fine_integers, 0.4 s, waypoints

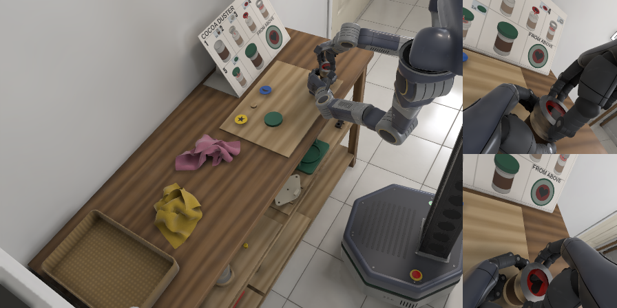R 436 -238 901, 0 2 -100, 71 -70 -1, 56, tips 14 9 124, 24 80 125, 6 81 125, -10 43 56, -22 42 51. L 434 -235 861, -21 -92 -35, -98 22 0, 49, tips 16 -15 124, 23 -78 125, 6 -79 126, -10 -43 56, -22 -41 51. Base. Camera 76 1043 2053, 36 -52 -77, -90 -41 -15
43606,-23841,90087,-28837,-12036,-140,5635,1391,904,12430,2401,8007,12538,624,8069,12491,-975,4259,5565,-2190,4192,5066,43359,-23503,86060,12711,-15827,8823,4907,1573,-1478,12435,2346,-7847,12538,610,-7922,12564,-1005,-4261,5609,-2166,-4133,5091,0,0,0

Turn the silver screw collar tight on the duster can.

43458,-23889,89904,-29616,-10383,79,4121,1684,4232,11829,2264,6527,12306,607,6655,12180,-984,4279,5540,-2138,4145,5099,43314,-23312,86049,12714,-15833,8828,3401,1751,-4533,11731,2258,-6142,12240,599,-6276,12113,-1043,-4212,5585,-2124,-4133,5080,-19,-2,0
